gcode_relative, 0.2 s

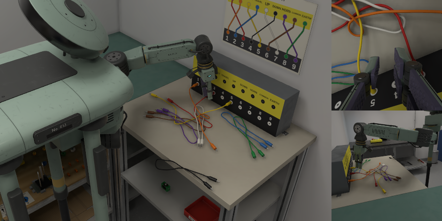R 825 54 90, 17 -10 -98, 50 87 0, 21. Base. Camera -312 -833 997, 57 58 -58, 73 -68 3

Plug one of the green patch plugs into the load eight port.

G91 G1 X-15.3 Y-53.2 Z0.4 A0.4 B0.1 C-17.2 S20.9
